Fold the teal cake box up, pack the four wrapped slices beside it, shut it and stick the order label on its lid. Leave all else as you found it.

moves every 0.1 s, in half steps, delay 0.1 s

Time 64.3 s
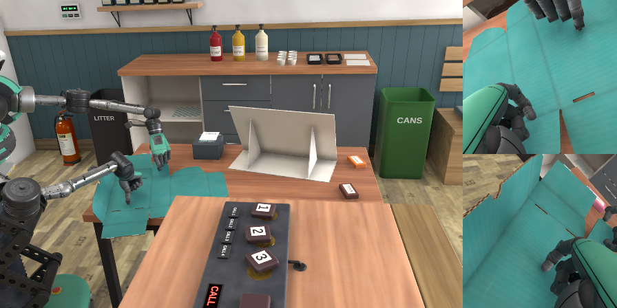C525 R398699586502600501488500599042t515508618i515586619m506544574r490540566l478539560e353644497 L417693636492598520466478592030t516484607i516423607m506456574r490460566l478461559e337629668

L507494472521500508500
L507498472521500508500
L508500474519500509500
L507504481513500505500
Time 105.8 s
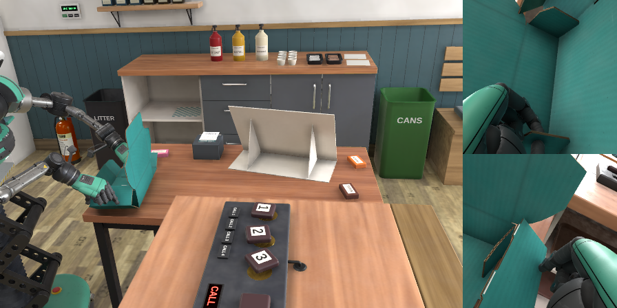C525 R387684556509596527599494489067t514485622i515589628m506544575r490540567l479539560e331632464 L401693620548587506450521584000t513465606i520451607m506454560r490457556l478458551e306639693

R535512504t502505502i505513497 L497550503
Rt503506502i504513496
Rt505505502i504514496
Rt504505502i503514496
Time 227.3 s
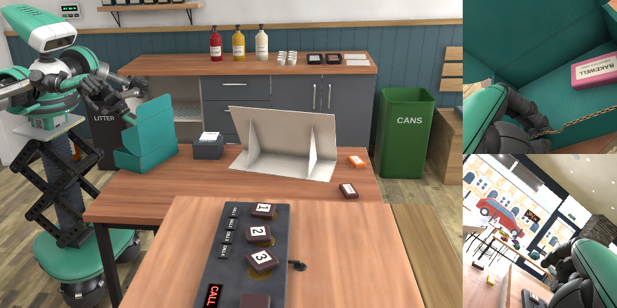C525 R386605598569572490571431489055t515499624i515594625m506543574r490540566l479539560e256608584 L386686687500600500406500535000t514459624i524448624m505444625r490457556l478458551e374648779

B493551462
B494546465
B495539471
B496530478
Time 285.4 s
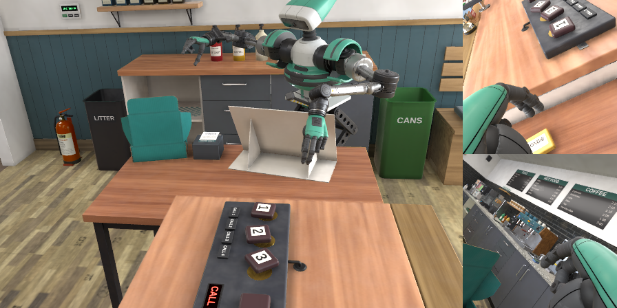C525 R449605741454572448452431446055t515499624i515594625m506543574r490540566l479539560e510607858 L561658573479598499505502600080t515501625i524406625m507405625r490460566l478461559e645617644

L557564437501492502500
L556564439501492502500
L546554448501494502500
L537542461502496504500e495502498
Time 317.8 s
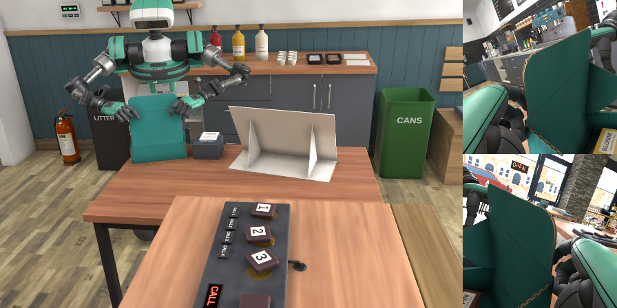C525 R390656673560579507571451449044t516506618i515587619m506543573r491540566l479539560e305639753 L435657681440580489552548570044t516494618i515414619m507457572r490460566l478461559e505637780

R502538528492478497500 L488540526492522502500m499499504
R497548523492482497500m500501500 L491548524492516502500t499498500
R499548516491484495500t499501500m500500499 L493550519490514502500t498499500
R501550511493486494500e516518501 L497552512492514502500
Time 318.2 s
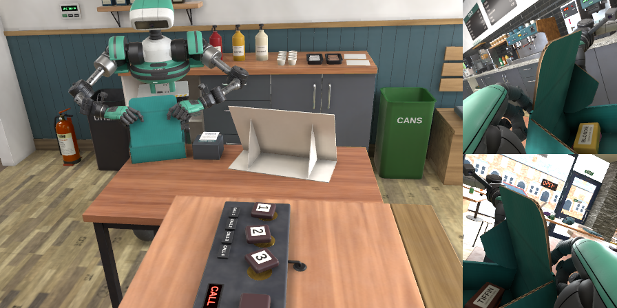C525 R391663679560578514577446466043t516508618i515587619m506544575r491540566l479539560e308644753 L432663686438578495563554557042t517492618i515414619m506456576r490460566l478461559e503642779

R501546506493488494500e515514500 L499548507494512501500m501500500
R502530504t498500500 L497532503496508502500t498500500m501501499
L499514503
Lm500501499
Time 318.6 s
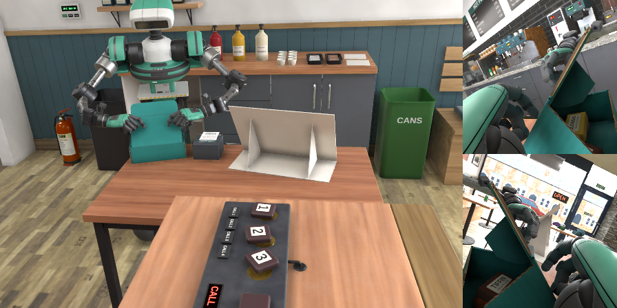C525 R391672681562577516578442475042t516508618i515587619m506544574r491540566l479539560e311647753 L432672688436577496566557549042t516491618i515414619m506456576r490460566l478461559e500647779

Rt498500500 Lm500501499
Lm500501498
Rt498500501i500500501
R497498499t498497505i500506506 L500508500496494500500
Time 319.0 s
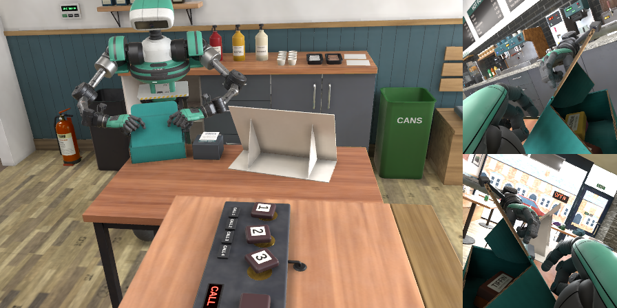C525 R391672681562577516578442475043t516507618i515587619m506544574r491540566l479539560e311647753 L431672688436577496566557548042t515492618i515414619m506456575r490460566l478461559e499647779

R493496499t493491506i500508506 L499520498490486502500
R480486496t497488505i500511505 L501528497488486503500t498500500
R464474494t495488500i500513499 L503528497490490502500
R446460498499504503500t504491498 L503528497494494501500
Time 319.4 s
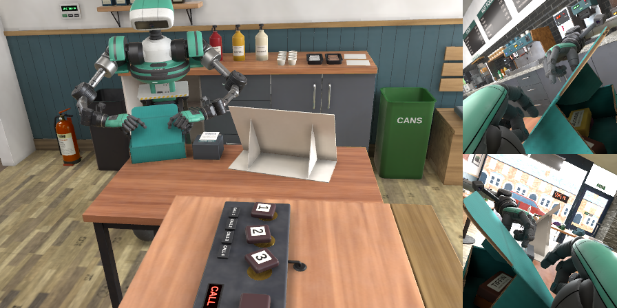C525 R389671681562577515578442475057t511497624i515596625m506544574r491540566l479539560e310646753 L432675688436576488562561549041t516491618i515414619m506457574r490460566l478461559e500650783

R437450507500510509500t504493499 L498534496
R443450520500518515500 L497536497t494505501
R459458530500524520500 Lt492507501
R472466535501528522500e421454554 L492530497t491510501m499500501
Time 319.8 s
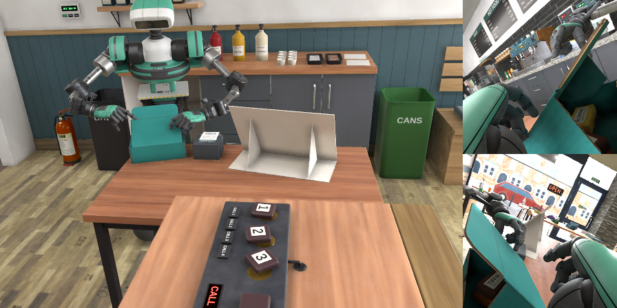C525 R377661683558581510579447470072t515488623i515606623m506544574r491540566l479539560e299642758 L433676687437576484561561550034t519484617i515414619m506457573r490460566l478461559e501650784

R477468537499528522500 Lt490513501
R478468539499528522500 Lt489514501m500499502
R480468538498528521500 Lt488515501
R484468536498528521500 Lt487515500m500499503
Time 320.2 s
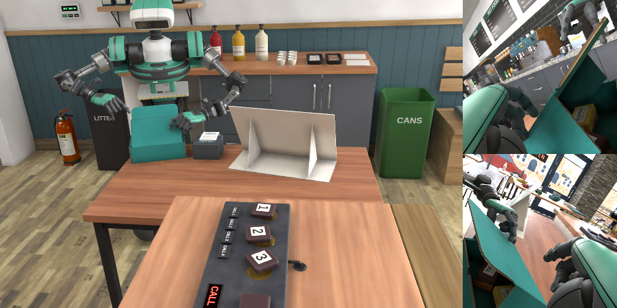C525 R371654691545590498579460454072t515487623i515606623m506544574r491540566l479539560e284631769 L433676687437576484561561550034t519484616i515414619m506457573r490460566l478461559e501651784

R488470536501528522500 Lt487516500
R504474538504528522500 Lt487517500
R526482537506524522500 Lt487518499m500499504
R553490535509520520500 Lt486518499
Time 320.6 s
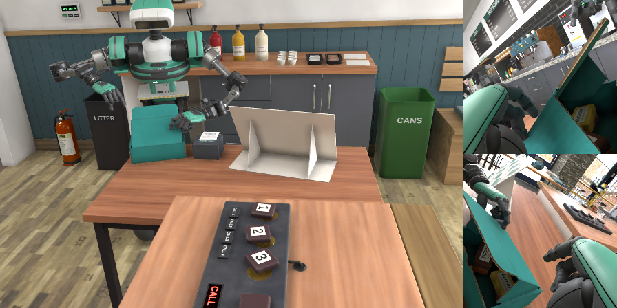C525 R368647700528595490573471438072t515487623i515606623m506544574r491540566l479539560e277622777 L433676687437576484561561550035t519485616i515414619m506457573r490460566l478461559e501651784

R580496536514516520500
R596498537515516519500
R601498537515516519500e581508403 Lt487515498m501499504
R601498537515514519500e596496403 Lm501499505
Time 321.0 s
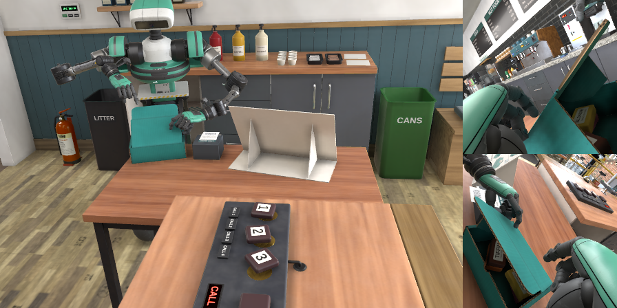C525 R383645710513599494568487427072t515487623i515606623m506544574r491540566l479539560e286624764 L433676687436576484561561550036t518486616i515414619m506457573r490460566l478461559e501651784

R599498538516514521500 Lt487514499
R590500533515514519500 Lm500498505
R575498525513512514500 Lm499498505
R549502515509506509500
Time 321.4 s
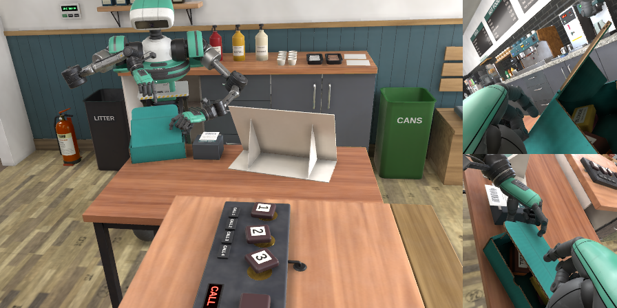C525 R403644720498600504560505420072t515487623i515606623m506544574r491540566l479539560e308623745 L433676688436575484561562550035t517486615i515414619m507457573r490460566l478461559e501651784

R520502504 Lm499498505
hold
R498502492
hold
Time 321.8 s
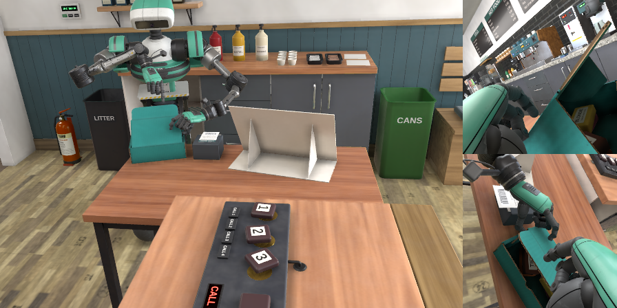C525 R409644723494600508557510419072t515487623i515606623m506544574r491540566l479539560e317621741 L433676688436575484561562550035t517485615i515414619m506457573r490460566l478461559e501651784

Lt487515499m500498506
hold
R499502494
Lt488515500m500498504
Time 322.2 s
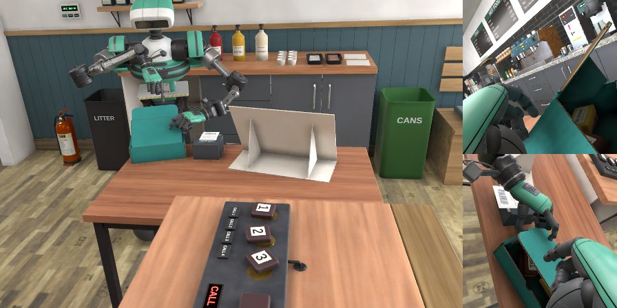C525 R409644723494600508557510419072t515487623i515606623m506544574r491540566l479539560e316621741 L433676688436575484560562550035t516485615i515414619m506457575r490460566l478461559e501651784

R499506494
R498526501 Lm500499502
R496552511 Lm499499501
R494576520
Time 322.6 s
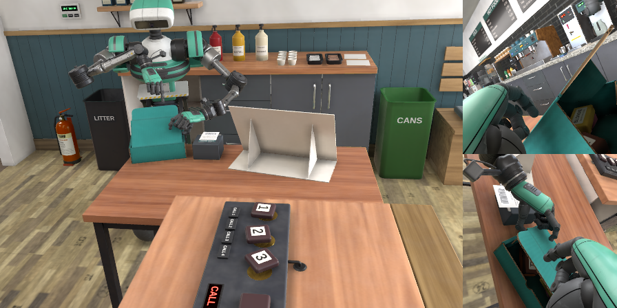C525 R409646723494600508557510419072t515487623i515606623m506544574r491540566l479539560e316622742 L432676688437576485561561550037t515486614i515414619m506455579r490460566l478461559e501650784

R493594523e478536519 Lm500500499
R495606518e479540521 Lm500502496
R498610510e483542521 Lt490515500m501502495
R499602503
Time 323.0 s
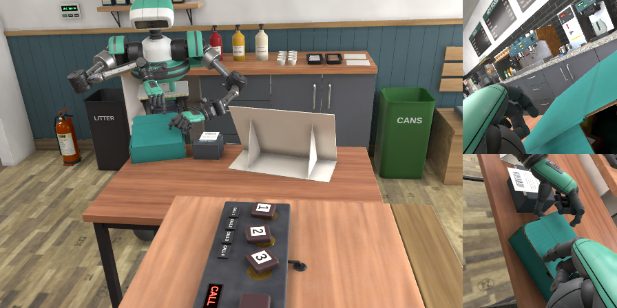C525 R407664729494600507558509419072t515487623i516604624m506544574r491540566l479539560e311630745 L432676688437576485561561550037t515486614i515414619m506454578r490460566l478461559e501650784

R499588498 Lt491514500m500501498
R499578494i500502499
R500570491 Lt492514500
R500564491
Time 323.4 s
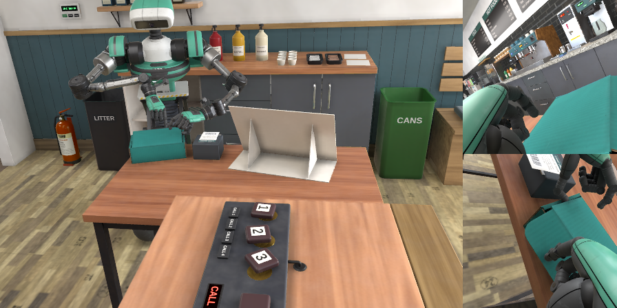C525 R407682731495600507558508419073t515487623i514608623m506544574r491540566l479539560e310638749 L432676688437576484562561550037t515487614i515414619m506456574r490460566l478461559e501650784

R500556487i501498500
R502528479i500499500
R505498472
R505480467i499500500 Lt493515500
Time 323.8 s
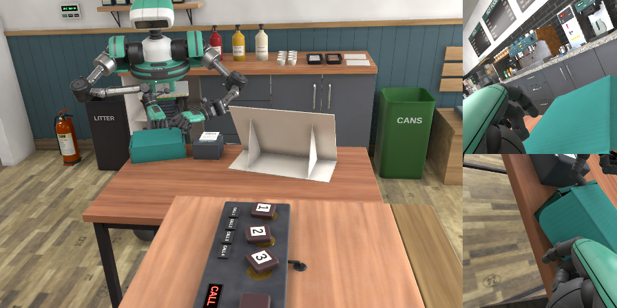C525 R407692730494600508558510419070t515487623i516601624m506544574r491540566l479539560e310642751 L432676688437576484562561550036t514486614i515414619m506456574r490460566l478461559e501650784

R506472466i499502500 Lt495516501
R507466468i499503500e507478486
R506464471i499504499 Lt498517501
R505466472 Lt499517501
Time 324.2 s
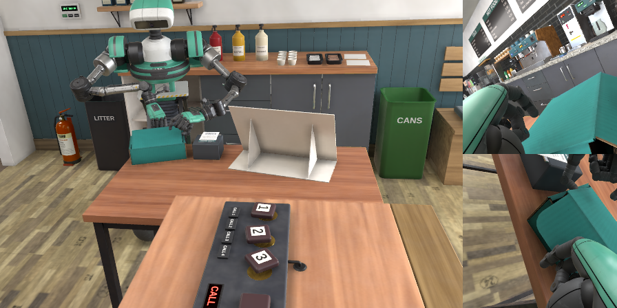C525 R408688725494600508558510419067t515487623i516594626m506544574r491540566l479539560e311639749 L432676687437576484562561549035t512485614i515414619m506456574r490460566l478461559e500650784

R505466472i499506498 Lt500517501
R505466472 Lt501517501
R505468472
R506470469i499506499 Lt501518501
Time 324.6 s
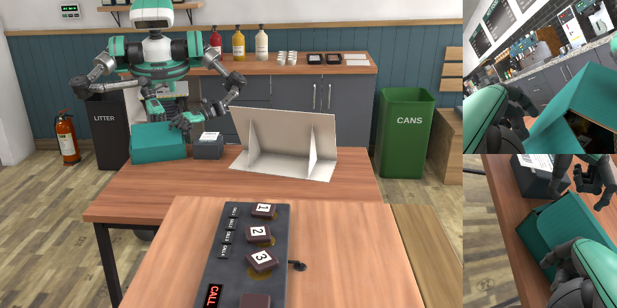C525 R408681721494600508558510419066t515488623i516594626m506544574r491540566l479539560e312636747 L432676687437576484562562549035t513485614i515414619m506456574r490460566l478461559e500650784

R505474467 Lt502517501
R505480472
Ri498508498 Lt502517501
Lm501501501
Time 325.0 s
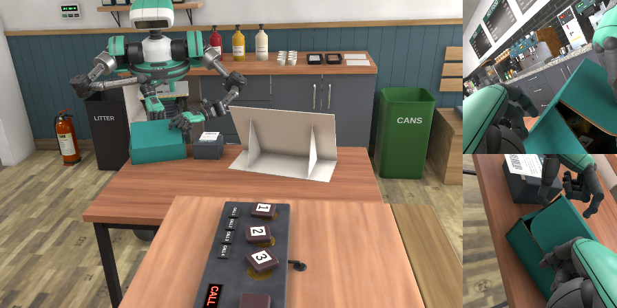C525 R409677717494599508558511419066t515488623i516593627m506544574r491540566l479539560e314634746 L432676686437576484561562549036t514486614i515414619m506456573r490460566l478461559e500650783

Ri498509497 Lt502517501m501502501
hold
Ri498510497 Lt503517501
Lm500501501
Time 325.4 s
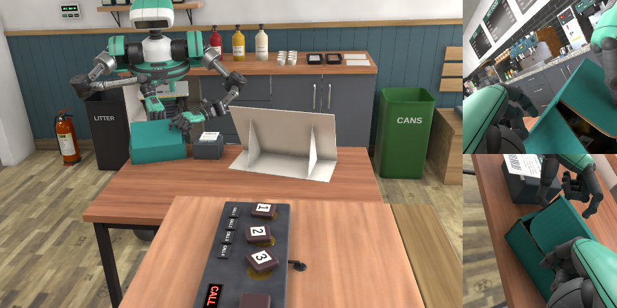C525 R409677716494599508558511419066t515488623i516594626m506544574r491540566l479539560e314634746 L432676686437576484562562549036t515486615i515414619m507456574r490460566l478461559e500650783

Ri498508498
Lt503517501
Ri499506499 Lm499501501
hold
Ri499505499 Lt504517501
hold
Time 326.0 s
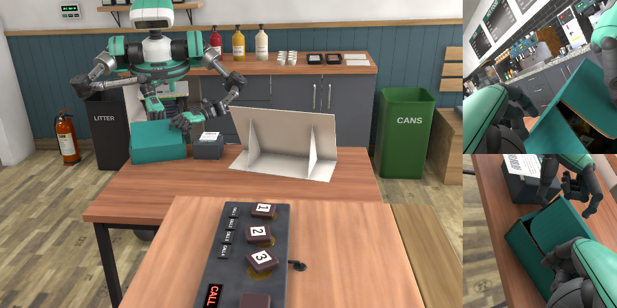C525 R409677716494599508558511419067t515488623i515595626m506544574r491540566l479539560e314634746 L432676686437576483562562549035t515486615i515414619m506457574r490460566l478461559e500650783

hold
Lm500500501
hold
Ri500506498
hold
Lm501500501
hold
Ri499506499 Lt504517500
Ri499505499
hold
Lm500499501
Ri499504499
Ri500504499 Lm499500501
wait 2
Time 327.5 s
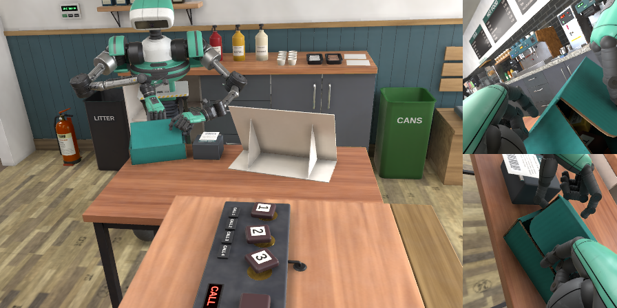C525 R409677716494599508558510419067t515488623i515595626m506544574r491540566l479539560e314634746 L433676686437576483562562549035t516485614i515414619m507456574r490460566l478461559e500651783

hold
Ri499504500 Lm500500502
hold
R501494488499498498500 L493530503507500497500
R500494480497498497500 L490532502513500490500
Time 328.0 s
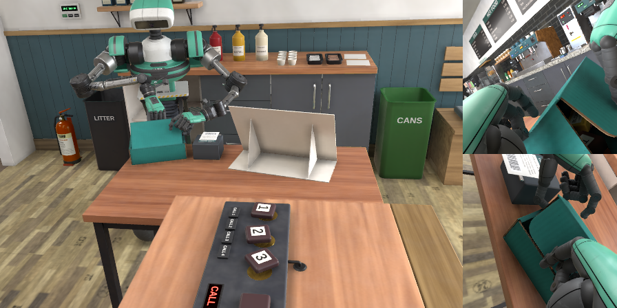C525 R409677716494599508558510419066t515488623i516594627m506544574r491540566l479539560e314634746 L433676686437576484562562549035t516485614i515414619m506456574r490460566l478461559e500650783

R497492475494496496500i499506498 L489534501515500484500
R496490471494496496500i498509497 L487534501515500484500
R496488471490498493500i497511497 L488534503513500490500t502515500
R499488474487500491500i497514497 L491534504t500513500
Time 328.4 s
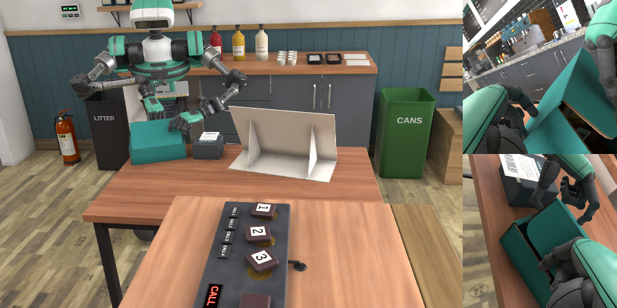C525 R409677712495600506561507421064t515488623i517589627m506544574r491540566l479539560e313634746 L432677686446583490567550554040t519490615i515413619m506456572r490460566l478461559e501646780

R502486479489502490500i497515496 L494534505504500498500t498511500i500502501
R504484485492502493500i497516496 L494536507t497510500m501501506
R503484488i497516496 Lt495509500i500503501m501501507
Lt494509500
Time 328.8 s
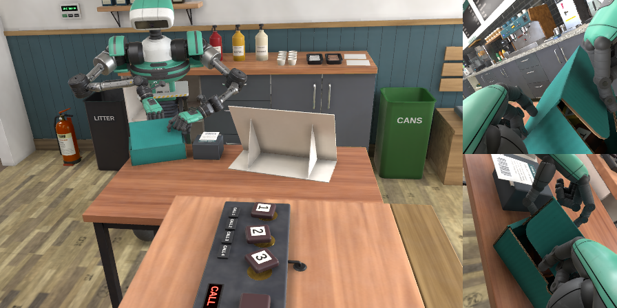C525 R409677711499600502561502421064t515488623i516589627m506544574r491540566l479539560e311635747 L432676685446584490567550555044t520493615i515412619m506456571r490460566l478461559e501645780

Ri497517496 Lt493508500i500504501m500501508
Ri497517495 Lt493508499m499501507
Ri497517495 Lt492508499i500505500
Ri497518495 Lt497501501m499501507
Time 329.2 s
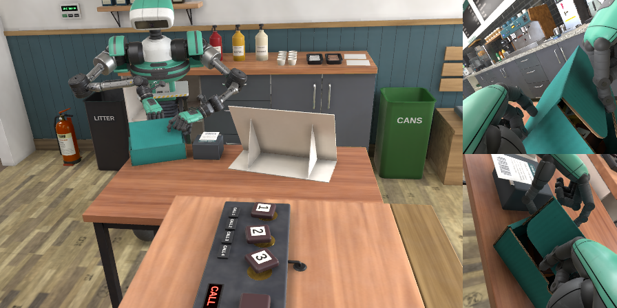C525 R408677711499600502561502421065t515488623i515590626m506544574r491540566l479539560e311635747 L432676685446584490567550555050t515499615i514411620m507456572r490460566l478461559e501645780

Ri498516496 Lt501494504i501506500m500501507
Ri499516497 Li501507500
Ri499516496 Lt502495502m500501508
Ri500517496 Li502508500
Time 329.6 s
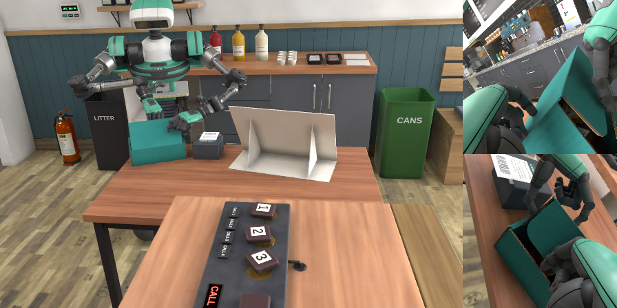C525 R408677710499600502560503420065t515488623i514591626m506544574r491540566l479539560e311635747 L432676685446584490567550555047t514495618i514411619m506456572r490460566l478461559e501646780

Ri500518495 Lt501497500i502509500m500502508
hold
Ri500519495 Li501510499
hold
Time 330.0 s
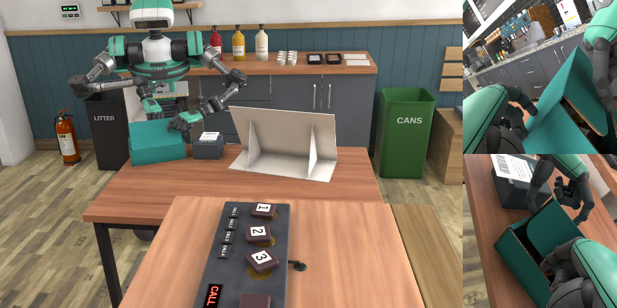C525 R408677710498600502560503420065t515488623i515591626m506544574r491540566l479539560e311635747 L432676685446584490567550555045t515493618i515411619m507457574r490460566l478461559e501645780

Ri501519495 Lt501498500i501511499m499502507
Li501511500
R507480492494498496500
Lt501497500i501512500
R509480491i501518496 Lm500501506
hold
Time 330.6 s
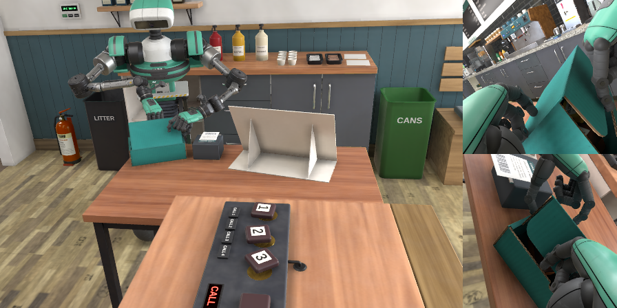C525 R408677710498600502560503420065t515488623i515592626m506544574r491540566l479539560e311635747 L432676685446584490567550555044t515493619i515412619m506458574r490460566l478461559e501645780

Ri501517496 Lt501497499i501513500
hold
Lm501501505
Li502514499
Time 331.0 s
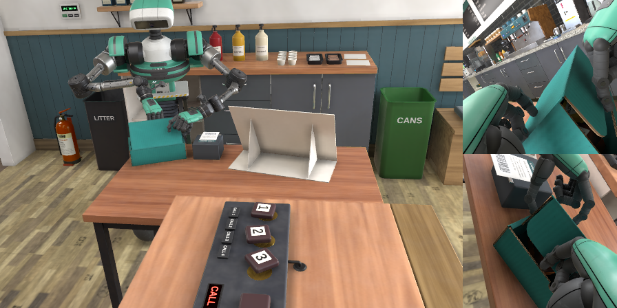C525 R408677710498600502560503420066t515488623i515592626m506544574r491540566l479539560e311635747 L432676685446584490567550555043t515493619i515412619m506458574r490460566l478461559e501645780

hold
Li502515499
Li501515499
Lt501496499m499501504
Ri501518495 Li501516499
Lm499500504
hold
R509480491 Li502517499
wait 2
Lt501496499
Ri502518496 Li502518499m500501503
hold
Li502519498m501501503
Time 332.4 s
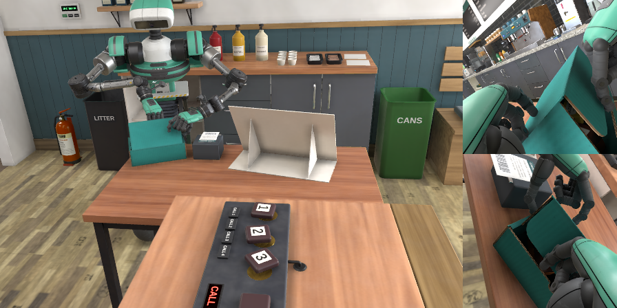C525 R408677710498600502560503420065t515488623i516591626m506544574r491540566l479539560e311635747 L432676685446584490567550555044t515493618i515412619m506457574r490460566l478461559e501646780

Ri501516496
Lt501495499
Li502520498
Ri501517496
hold
hold
Li502521498m499502503
hold
Ri500517496
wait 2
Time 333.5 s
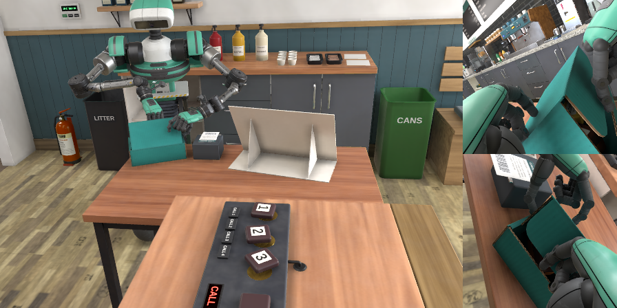C525 R408677710498600502560503420065t515488623i516592626m506544574r491540566l479539560e311635747 L432676685446584490567550555043t515493618i515412619m506457574r490460566l478461559e501646780

Ri500516496 Lt501494498i501522497m500501502
hold
Li502522497
R509478491498498496500 Lt501494499
R511476491507498497500
R515474489513498499500
R518472487515498500500
